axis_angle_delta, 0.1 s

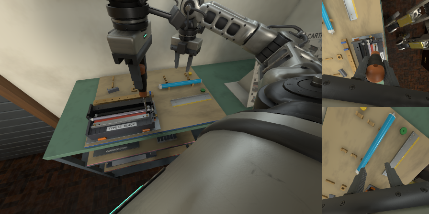R 402 -403 148, 0 0 -100, -94 -34 0, 45. L 326 -151 237, -1 0 -100, -66 75 1, 33. Base. Head -38 51. Camera 100 -46 419, 50 -38 -78, -61 -79 0

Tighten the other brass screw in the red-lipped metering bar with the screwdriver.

right position: 0.0 0.0 0.0
left position: 0.0 0.0 -0.2; rotation: 0.70 0.69 -0.22 0.3; gripper: 0.0
base: 0.0 0.0 0.0
